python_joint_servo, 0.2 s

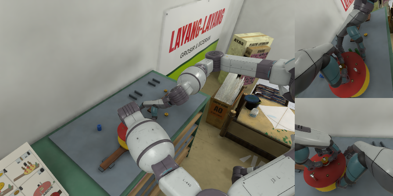R joints 102 27 -90 106 32 -67 122, 761 126 916, 14 54 -83, 94 -34 -6, 99, tips 21 -3 153, 33 119 155, 9 116 154. L joints 99 52 -76 92 96 -57 -30, 782 201 926, 0 0 -100, -45 89 0, 10, tips 27 -36 133, 29 -77 134, 9 -55 79. Torso joints 442. Base. Camera 499 808 1677, 27 -73 -63, -92 -39 7
right.servo_j([1.780, 0.470, -1.578, 1.849, 0.566, -1.178, 2.129])
right.gripper.move(0.099)
right.move_thumb(0.021, -0.003, 0.153)
right.move_index(0.033, 0.119, 0.155)
right.move_middle(0.009, 0.116, 0.154)
left.servo_j([1.727, 0.899, -1.320, 1.602, 1.682, -0.994, -0.520])
left.gripper.move(0.010)
left.move_thumb(0.027, -0.036, 0.133)
left.move_index(0.029, -0.077, 0.134)
left.move_middle(0.009, -0.055, 0.079)
torso.move(0.442)
base.move(0.000, 0.000, 0.000)

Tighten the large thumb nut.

right.servo_j([1.781, 0.469, -1.579, 1.848, 0.567, -1.173, 2.125])
right.gripper.move(0.098)
right.move_thumb(0.021, -0.002, 0.153)
right.move_index(0.034, 0.116, 0.155)
right.move_middle(0.010, 0.115, 0.154)
left.servo_j([1.724, 0.893, -1.313, 1.585, 1.707, -1.012, -0.571])
left.gripper.move(0.000)
left.move_thumb(0.026, -0.054, 0.125)
left.move_index(0.030, -0.061, 0.126)
left.move_middle(0.009, -0.054, 0.079)
